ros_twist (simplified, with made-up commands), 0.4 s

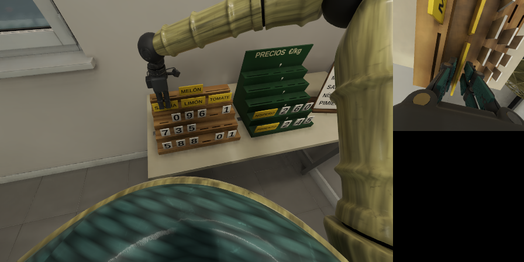R 545 312 158, 0 0 -100, -87 -50 0, 20. Base. Head 18 53. Camera 121 23 601, 57 19 -80, 31 -95 0

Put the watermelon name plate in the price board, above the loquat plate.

twist: {linear: {x: 0.001, y: 0.000, z: 0.002}, angular: {x: 0.00, y: 0.00, z: 0.00}}
gripper: {position: 0.000}
cmd_vel: {linear: {x: 0.000, y: 0.000}, angular: {z: 0.000}}
head: {pan: 0.00, tilt: 0.00}
